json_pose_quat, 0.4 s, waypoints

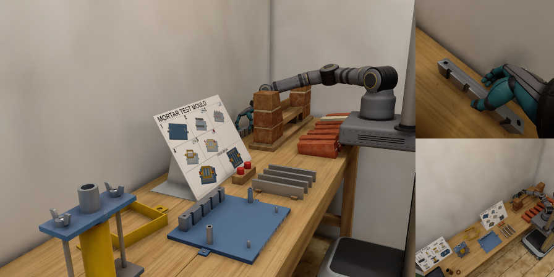R 662 19 39, -12 32 -94, 99 12 -8, 44, tips 13 11 105, 18 68 105, 4 68 105. Base. Camera -66 1610 508, 49 -82 -29, -86 -50 -4
{"arm": {"position": [0.662, 0.019, 0.039], "rotation": [0.153, -0.658, -0.733, -0.082], "gripper": 0.044, "thumb": [0.013, 0.011, 0.105], "index": [0.018, 0.068, 0.105], "middle": [0.004, 0.068, 0.105]}, "base": [0.000, 0.000, 0.000]}

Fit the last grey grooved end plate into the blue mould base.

{"arm": {"position": [0.658, 0.022, 0.023], "rotation": [0.026, -0.712, -0.701, 0.023], "thumb": [0.013, 0.010, 0.104]}}
